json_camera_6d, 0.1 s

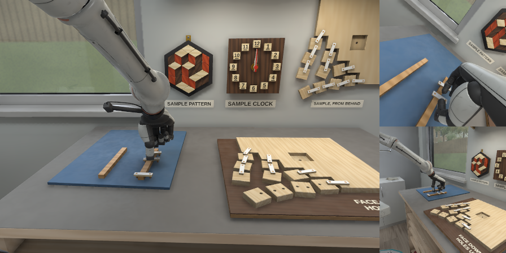R -130 101 796, 0 95 32, -6 -32 94, 6, tips 24 47 155, 25 87 157, 9 62 105, -14 58 94, -31 55 84. Base. Camera 389, -1 -95 -32
{"arm": {"position": [-0.130, 0.101, 0.796], "rotation": [-0.998, 0.023, -0.060, -0.064, -0.323, 0.944], "gripper": 0.006, "thumb": [0.024, 0.047, 0.155], "index": [0.025, 0.087, 0.157], "middle": [0.009, 0.062, 0.105], "ring": [-0.014, 0.058, 0.094], "little": [-0.031, 0.055, 0.084]}, "base": [0.000, 0.000, 0.000]}

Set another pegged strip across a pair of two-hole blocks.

{"arm": {"position": [-0.130, 0.101, 0.797], "rotation": [-0.998, 0.021, -0.060, -0.064, -0.324, 0.944], "gripper": 0.006, "thumb": [0.024, 0.047, 0.155], "index": [0.025, 0.087, 0.157], "middle": [0.009, 0.062, 0.104], "ring": [-0.014, 0.058, 0.094], "little": [-0.030, 0.055, 0.084]}, "base": [0.000, 0.000, 0.000]}
